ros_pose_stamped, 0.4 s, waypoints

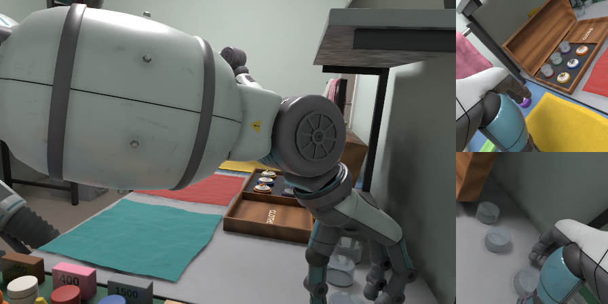R 810 -457 823, 0 0 -100, 96 26 0, 65, tips 21 15 153, 30 101 155, 6 101 155. L 678 376 967, 0 0 -100, -77 64 0, 119, tips 22 14 152, 30 -130 154, 6 -130 154. Camera 648 -844 1096, -3 98 -22, 100 5 6
right_pose: {position: {x: 0.8096, y: -0.4571, z: 0.8235}, orientation: {x: 0.607, y: 0.795, z: -0.001, w: 0.000}}
right_gripper: {position: 0.0655}
right_thumb: {thumb_x: 0.0212, thumb_y: 0.0151, thumb_z: 0.1535}
right_index: {index_x: 0.0302, index_y: 0.1010, index_z: 0.1551}
right_middle: {middle_x: 0.0056, middle_y: 0.1008, middle_z: 0.1548}
left_pose: {position: {x: 0.6784, y: 0.3756, z: 0.9665}, orientation: {x: -0.424, y: 0.906, z: 0.001, w: 0.002}}
left_gripper: {position: 0.1190}
left_thumb: {thumb_x: 0.0216, thumb_y: 0.0135, thumb_z: 0.1519}
left_index: {index_x: 0.0299, index_y: -0.1297, index_z: 0.1536}
left_middle: {middle_x: 0.0058, middle_y: -0.1302, middle_z: 0.1545}

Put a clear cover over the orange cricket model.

right_pose: {position: {x: 0.8092, y: -0.4565, z: 0.8084}, orientation: {x: 0.607, y: 0.795, z: 0.000, w: 0.000}}
right_gripper: {position: 0.0657}
right_thumb: {thumb_x: 0.0214, thumb_y: 0.0151, thumb_z: 0.1535}
right_index: {index_x: 0.0302, index_y: 0.1013, index_z: 0.1551}
right_middle: {middle_x: 0.0057, middle_y: 0.1009, middle_z: 0.1548}
left_pose: {position: {x: 0.6784, y: 0.3756, z: 0.9666}, orientation: {x: -0.423, y: 0.906, z: 0.001, w: 0.002}}
